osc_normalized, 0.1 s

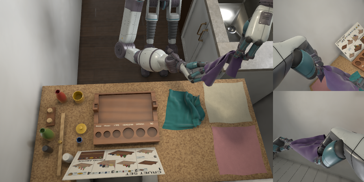R 726 80 368, 9 74 66, 97 -21 9, 0, tips 19 46 154, 30 60 154, 6 61 153. L 788 104 571, 19 -5 -98, -93 30 -20, 0, tips 22 -43 153, 31 -60 154, 6 -58 153. Base. Camera 1215 -303 1214, -40 4 -91, 3 100 3

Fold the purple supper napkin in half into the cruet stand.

[-0.005, -0.016, 0.042, -0.066, -0.077, 0.045, 1.00, 0.000, 0.000, 0.000, 0.000, 0.000, 0.000, 0.000, 0.000, 0.000, 0.003, 0.000, 0.010, 0.000, 0.000, 0.000, 1.00, 0.000, 0.000, 0.000, 0.000, 0.000, 0.000, 0.000, 0.000, 0.000, 0.000, 0.000, 0.000]
